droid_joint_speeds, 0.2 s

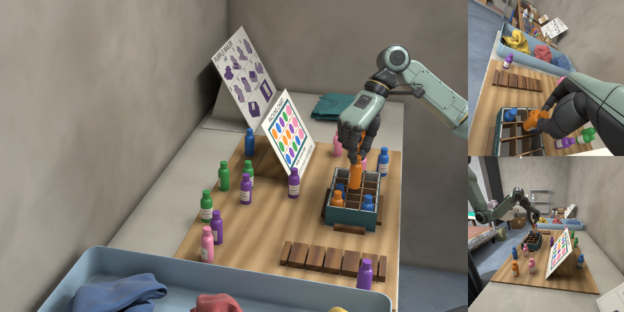R joints 42 7 118 35 -101 -47, 490 -199 195, 5 1 -100, 94 32 5, 5, tips 19 38 148, 21 72 149, 8 54 76, -13 51 68. Torso joints 718. Base. Camera 1314 937 908, -35 -82 -46, -92 39 0

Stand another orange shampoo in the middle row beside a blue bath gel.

[-0.04, -0.04, -0.02, -0.03, 0.07, -0.01, 1.00, 0.000, 0.000, 0.000, 0.000, 0.000, 0.000, 0.000, 0.000, 0.000, 0.000, 0.000, 0.000, 0.000, 0.000, 0.000, 0.00]
